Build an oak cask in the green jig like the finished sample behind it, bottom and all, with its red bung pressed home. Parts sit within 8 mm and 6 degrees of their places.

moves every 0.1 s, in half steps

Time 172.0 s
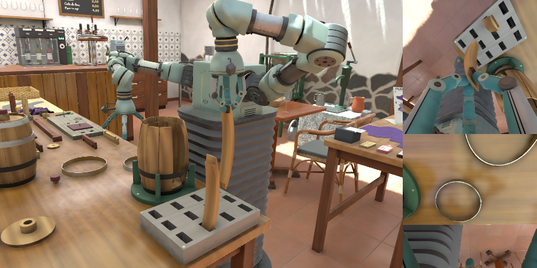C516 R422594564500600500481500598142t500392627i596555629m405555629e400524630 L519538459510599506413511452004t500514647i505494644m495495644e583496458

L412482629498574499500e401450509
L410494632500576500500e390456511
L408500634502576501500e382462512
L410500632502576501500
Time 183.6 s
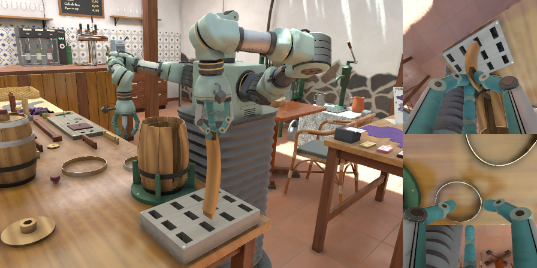C516 R422594563500600500481500598051t500466646i529517647m471516647e400524630 L510548436508599507423511437004t500515646i505496644m495496645e572500454

L469408576500560500500e464428534
L457446599500580500500
L452474610500590500500
L452492613500594500500
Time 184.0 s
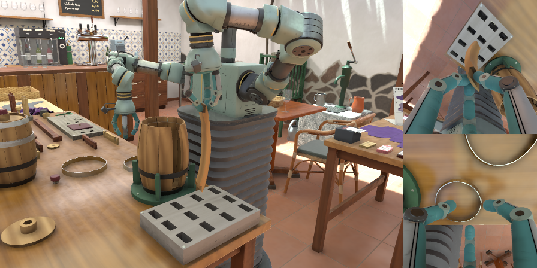C516 R422594564500600500481500598051t500466646i529517647m471516647e400524629 L505537448510599504407511466004t500515646i505496644m495496645e567489459

L454498614500594500500
L454498614500594500500
L454498614500594500500
L452498613502594501500
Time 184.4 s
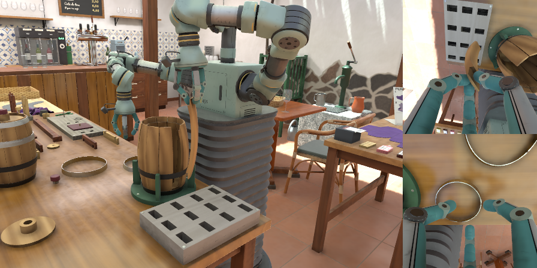C516 R421594564500600500481500598051t500466646i529517647m471516647e400524629 L495537469511599496405512528004t500515646i505496644m495496645e558485461

L455498610502592501500
L462498596502578501500
L472496575502562501500
L485496546502538501500
